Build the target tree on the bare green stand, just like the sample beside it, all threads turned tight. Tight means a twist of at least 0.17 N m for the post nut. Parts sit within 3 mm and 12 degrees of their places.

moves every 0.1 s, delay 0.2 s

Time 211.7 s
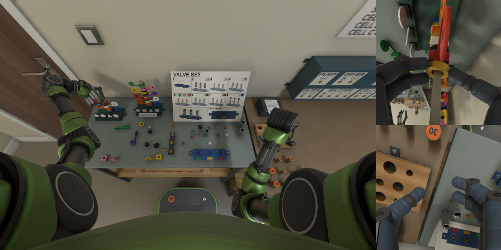C560 R597659323500600500408500462038t500472645i512527647m488527647e558656251 L374666387550587500500500600023t500521629i512480630m488481631e400623301 E500560

L484482481502496501500t500506500i500494500m500493500
L480484465505496503500t500505501
L483497450512503510500t500504501
L490511441520514518500
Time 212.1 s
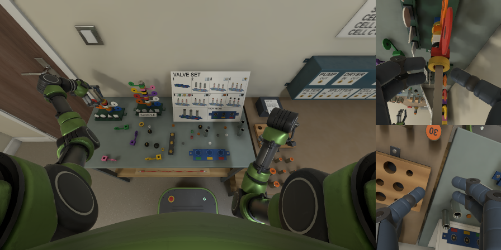C560 R597659322500600500408500462038t500472645i512527647m488527647e557656251 L371662384549587503497499600034t500526629i512474630m488475631e399626297 E500560

L499523440525528529500
L505529443525538537500
L510529449522544544500
L513526454516546548500
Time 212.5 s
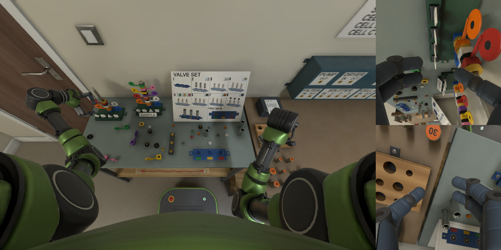C560 R597659323500600500408500462038t500472645i512527647m488527647e558656251 L367666366531594516517479596039t500529630i512473630m488473631e409642280 E500560

L516522459509547549500
L520518463502547550500
L523514467496548549500
L525511470491548548500
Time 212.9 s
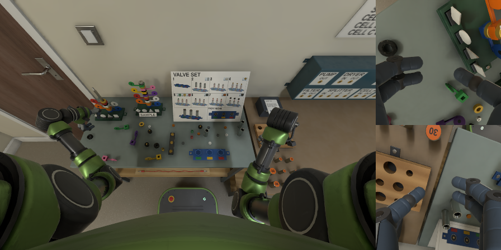C560 R597659323500600500408500462038t500472645i512527647m488527647e557656251 L369674353495596526565484574039t500529630i512473630m488472631e420650269 E500560

L527507474486548545500
L529504476483548544500
L531501480481548542500
L532499481480549540500
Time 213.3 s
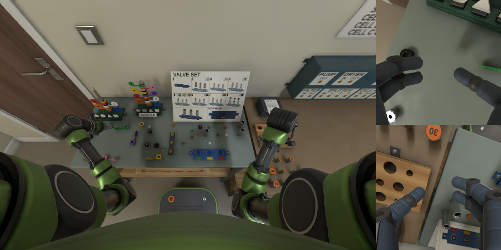C560 R597660323500600500408500462038t500472645i512527647m488527647e557656251 L376679343459585532590532530039t500529630i512472630m488472631e435655258 E500560

L533496484480549538500
L534494485479549537500
L536491487479550536500
L536490489479550535500
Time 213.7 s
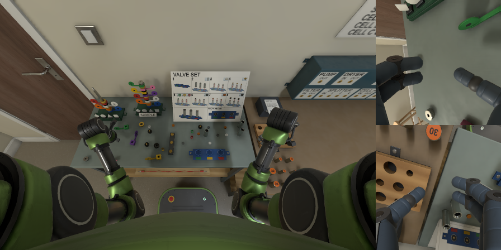C560 R597660323500600500408500462038t500472645i512527647m488527647e557656251 L386678338443570543566570474039t500529630i512472630m488472631e444656247 E500560

L536489490478550535500
L535490491477550534500
L533491491476551534500
L531492492475551533500
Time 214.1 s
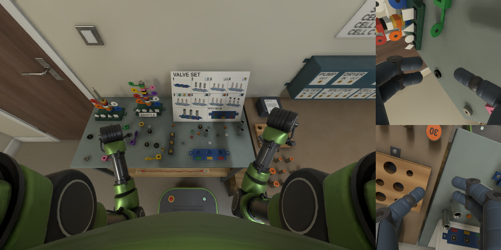C560 R597660323500600500408500462038t500472645i512527647m488527647e557656252 L397675335446559560509574434039t500529630i512472630m488472631e448655234 E500560

L529493493473551532500
L527494494471550530500
L524495495467550526500
L521497496463548521500
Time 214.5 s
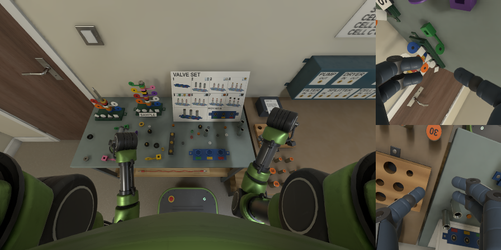C560 R597660323500600500408500462038t500472645i512527647m488527647e557656252 L408673333462560570444546431039t500529630i512472630m488472631e447653223 E500560

L517498497457547515500
L514500499452544509500
L511502500451543504500
L509504501453542500500
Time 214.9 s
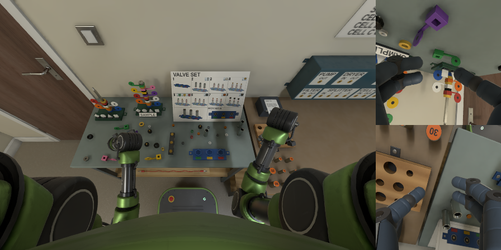C560 R597660323500600500408500462038t500472645i512527647m488527647e557656252 L416672332481579558407504463039t500529630i512472630m488472631e445654224 E500560

L506506500461535497500
L503506500471525497500
L501504499483514498500
L501501499492507499500
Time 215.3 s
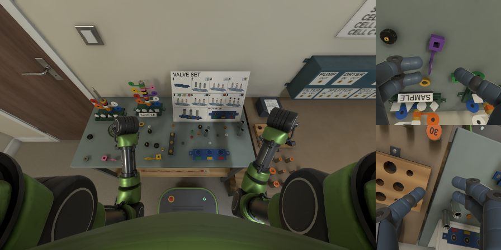C560 R597660323500600500408500462038t500472645i512527647m488527647e557656251 L420674331496599515401495510039t500529630i512472630m488472631e445656243 E500560

L500500499
hold
L500500499
hold
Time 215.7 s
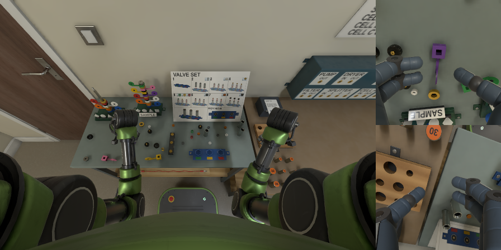C560 R597660323500600500408500462038t500472645i512527647m488527647e557656251 L420675331499600501403499523039t500529630i512472630m488472631e445656249 E500560

hold
hold
L499500499
L499501499
hold
L500500499
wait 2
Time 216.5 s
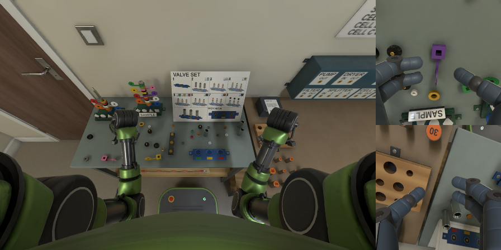C560 R597660323500600500408500462038t500472645i512527647m488527647e557656252 L420675331499600500403499523039t500529630i512472630m488472631e445656249 E500560

L500504499
L500509499
L499519499
L499528498500500499500
L499535498
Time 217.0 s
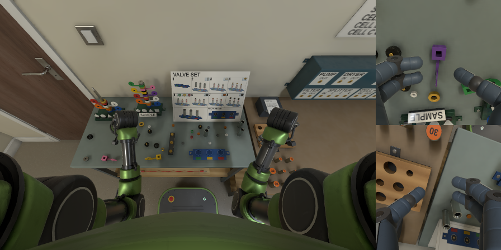C560 R597660323500600500408500462038t500472645i512527647m488527647e557656251 L420677331499600500403499523039t500529630i512472630m488472631e445656248 E500560

L500536498
L500530499
L500522499500500500500
hold
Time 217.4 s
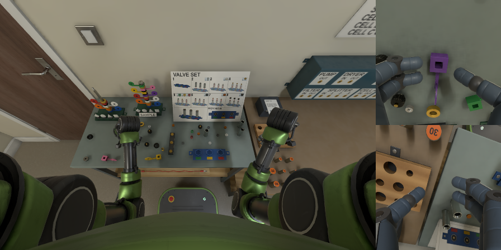C560 R597660323500600500408500462038t500472645i512527647m488527647e557656252 L420688331500600500403500523039t500529630i512472630m488472631e445656244 E500560

L500506499
hold
hold
hold
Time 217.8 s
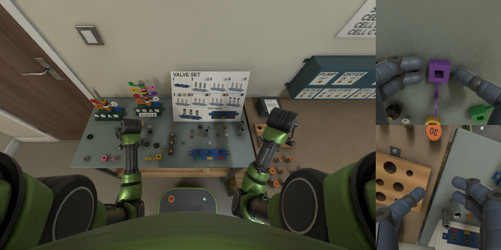C560 R597660323500600500408500462038t500472645i512527647m488527647e557656252 L420692330500600500403500523039t500529630i512472630m488472631e445656243 E500560

Lt500496500i500504501m500505500
Lt500495500
Lt500495500i500505500m500505500
Lt500495500i500505500m500505500
Lt500495500i500506500m500505500
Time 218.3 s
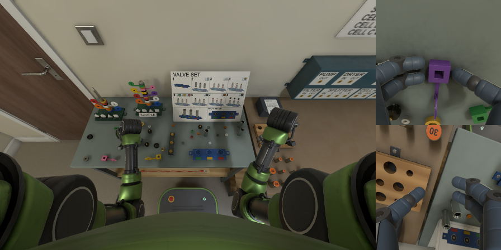C560 R597660323500600500408500462038t500472645i512527647m488527647e557656252 L420692330500600500403500523032t500525630i512475631m488476631e445656243 E500560

Lt500495500i500505500m500505500
Lt500495500i500505500m500505500
Lt500498499i500502499m500502499
Lt500494496i500504497m500504497
Lt500491494i500507496m500507496
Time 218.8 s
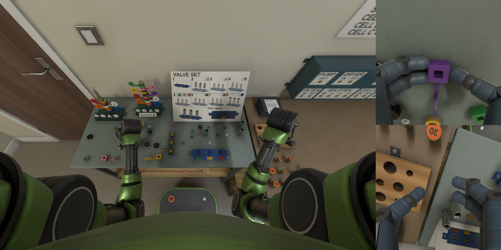C560 R597660323500600500408500462038t500472645i512527647m488527647e557656252 L420692330500600500403500523022t500520630i512481631m488481632e445656243 E500560

L500498499t500490494
L500494501500502500500i500508497m500508497
L500487505500506500500
L501473516500511500500
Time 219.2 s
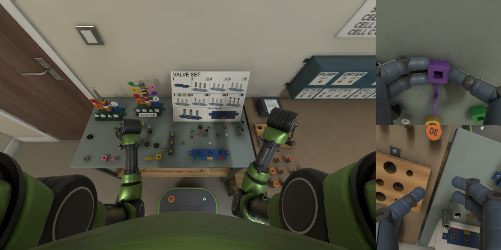C560 R597660323500600500408500462038t500472645i512527647m488527647e557656251 L420692330500600500403500523021t500519628i512481630m488481630e445656243 E500560

L501460527500515500500
L502450537500518500500
L502445542500518500500
L502443545500518500500
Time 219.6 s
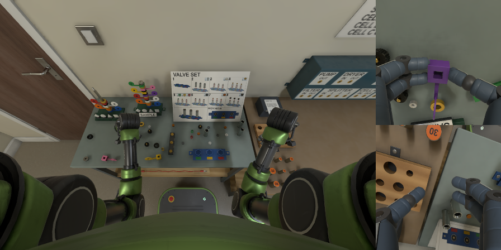C560 R597660323500600500408500462038t500472645i512527647m488527647e557656252 L420684336500600500406500535021t500519628i512481630m488481631e445656248 E500560

L502443546501518499500
L502443546501518499500
L502442546501517500500
L502442547501517500500
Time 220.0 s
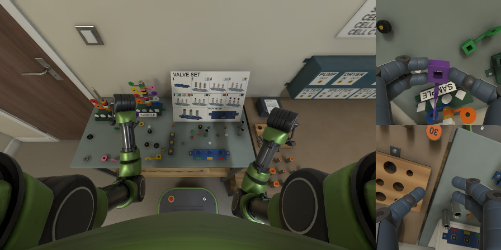C560 R597660323500600500408500462038t500472645i512527647m488527647e557656251 L421666351500600500415501553021t500519628i512481630m488481631e443654265 E500560

L503442547500517500500
L503442547500517500500
L502443546500517500500
L502446545501518500500
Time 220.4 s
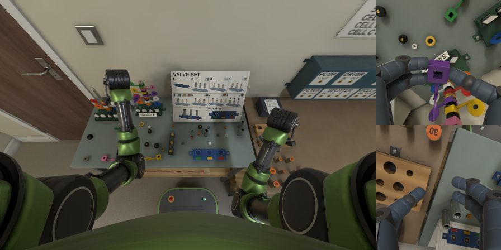C560 R597660323500600500408500462038t500472645i512527647m488527647e557656251 L422647366500600500427501569021t500519628i512481630m488481631e441647285 E500560

L502451542501518500500
L502465532501516500500
L501480520501512500500
hold
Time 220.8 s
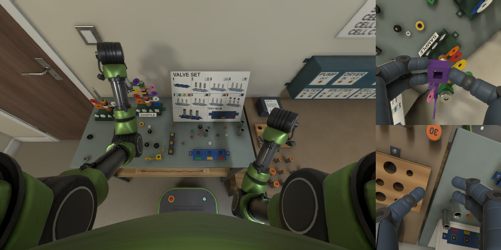C560 R597660323500600500408500462038t500472645i512527647m488527647e557656251 L423631381500600499442501582021t500519628i512481630m488481631e439636303 E500560

hold
L500498500
hold
Lt500492497m500508496
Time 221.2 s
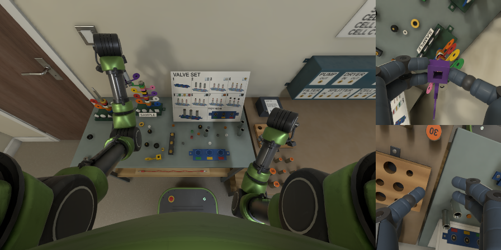C560 R597660322500600500408500462038t500472645i512527647m488527647e557656251 L423628385500600500449500586021t500519628i512481630m488481631e438632308 E500560

hold
B499502499
B498506496
B495513492
B492521488
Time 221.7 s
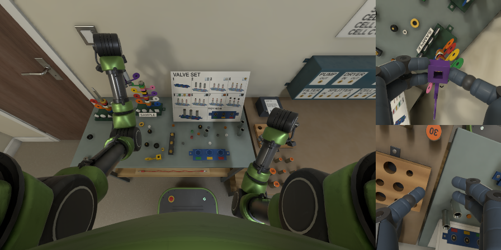C560 R597660322500600500408500462038t500472645i512527647m488527647e557656251 L423627385500600500449500586021t500519629i512481630m488482630e438632308 E500560

B489529484
B487535481
B485541477
B483547474
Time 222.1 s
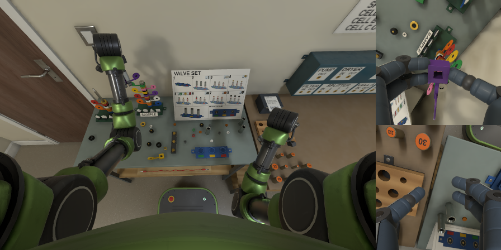C560 R596660322500600500408500462038t500472645i512527647m488527647e554656249 L422627385500600500449500586021t500519629i512481630m488482630e436632307 E500560

B482552471
B480556469
B479559466
B478563464
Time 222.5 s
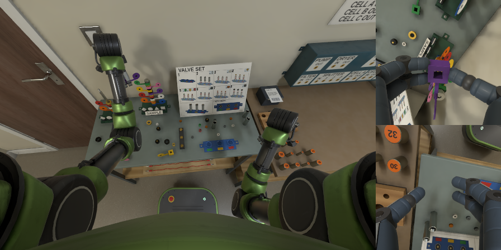C560 R597660322500600500408500462038t500472645i512527647m488527647e556656251 L422627385500600500449500586021t500519629i512481630m488482630e437632308 E500560

B477565463
B477567463
B477568462
B477568462
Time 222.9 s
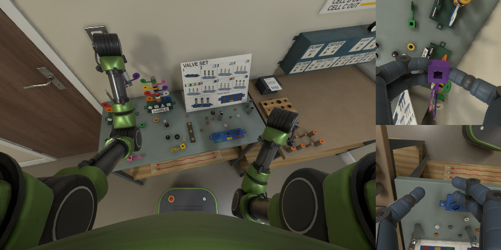C560 R597660323500600500408500462038t500472645i512527647m488527647e557656251 L423627385500600500449500586021t500519629i512481630m488482630e438632308 E500560

B477566462
B477564463
L501499499 B478562465
B479559467
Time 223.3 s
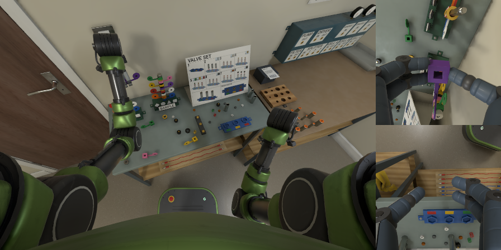C560 R597659323500600500408500462038t500472645i512527647m488527647e557656251 L423628385500600500449500586021t500519629i512481630m488482630e438632309 E500560

B480555469
B482551471
B484546474
B486540478
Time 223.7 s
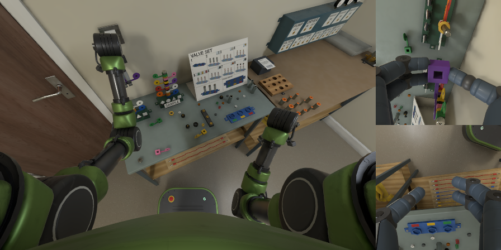C560 R597659323500600500408500462038t500472645i512527647m488527647e558656251 L423628385500600500449500586021t500519629i512481630m488482630e439632309 E500560

B488533481
B490526485
B492519489
B495512493
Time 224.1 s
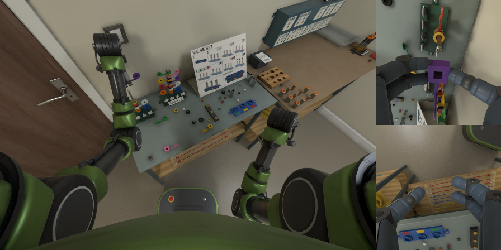C560 R597659323501600500408501462038t500472645i512527647m488527647e558656251 L423628385500600500449500586021t500519629i512481630m488482630e439632309 E500560

hold
hold
hold
hold
